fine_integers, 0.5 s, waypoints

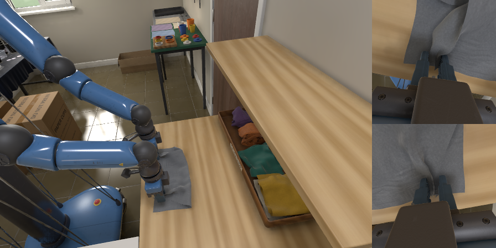R 561 -206 16, 6 -1 -100, -6 -100 1, 19. L 545 -12 15, 6 1 -100, 9 -100 -1, 20. Base. Camera 645 -606 668, 6 76 -65, 99 -14 -8
56086,-20582,1565,31312,-918,883,1891,54535,-1162,1492,-31292,-1342,-933,2021,0,0,0

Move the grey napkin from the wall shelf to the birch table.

56100,-21303,1603,31298,-924,849,2790,54418,-291,1439,-31292,-1343,-929,3332,17,-2,1
